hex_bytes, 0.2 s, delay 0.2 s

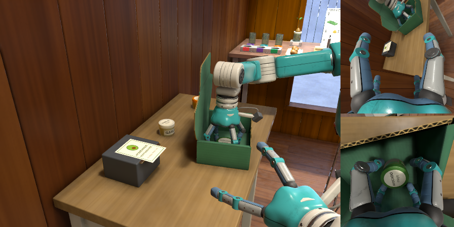R 149 451 735, -1 100 -5, -95 -3 -31, 72, tips 0 -43 123, 42 0 123, 0 42 123, -43 0 123. L 137 317 371, -27 30 92, 96 17 22, 126, tips 0 73 123, 73 0 123, 0 -73 123, -73 0 123. Base. Camera 486, -1 42 91, 100 2 0

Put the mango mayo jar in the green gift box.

7BB7A56428008008006DC8008008007E7800800800800800800800800800800800800800800000800800800800800800800800800800800800800800800
